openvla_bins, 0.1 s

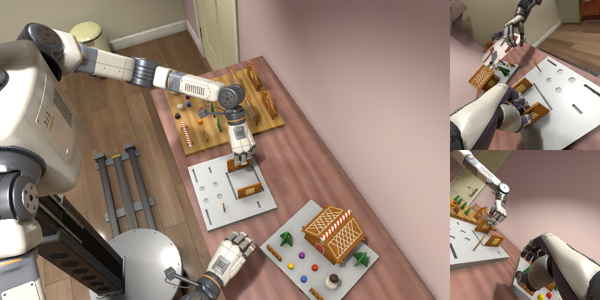R 36 269 988, 43 -3 90, 38 -90 -21, 30, tips 15 24 124, 21 69 126, 4 69 125, -12 70 122, -27 72 109. L 44 30 1192, 6 58 81, -25 -78 58, 1, tips 15 -39 124, 21 -56 125, 5 -55 124, -10 -40 66, -22 -39 59. Base. Camera 1070, -7 -58 -81

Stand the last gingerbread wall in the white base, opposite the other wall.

128 128 128 128 128 128 80 128 128 128 128 128 128 128 128 128 128 128 128 128 128 128 128 129 130 128 128 128 0 128 128 128 128 128 128 128 128 128 128 128 128 128 128 128 128 128 128
